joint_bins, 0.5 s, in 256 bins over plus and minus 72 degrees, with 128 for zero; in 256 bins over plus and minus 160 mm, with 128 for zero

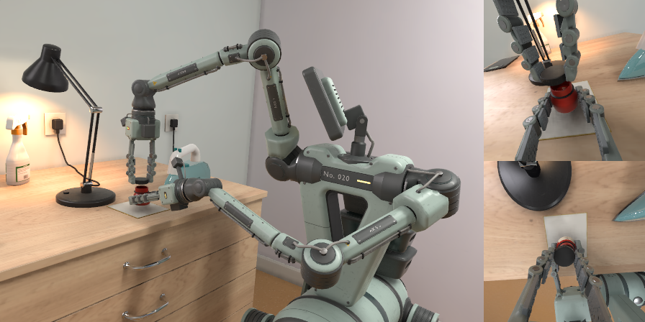R joints 154 -3 123 104 26 66 -139, 385 -497 901, 1 0 -100, -96 29 -1, 40. L joints 63 -22 -74 79 -129 38 7, 381 -492 837, 5 -94 -33, -100 -5 0, 47. Torso joints 201. Camera 1156 415 1197, -79 -58 -19, -60 80 8

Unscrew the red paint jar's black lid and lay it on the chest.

103 130 131 103 145 135 156 68 126 128 126 127 127 126 127 84 128
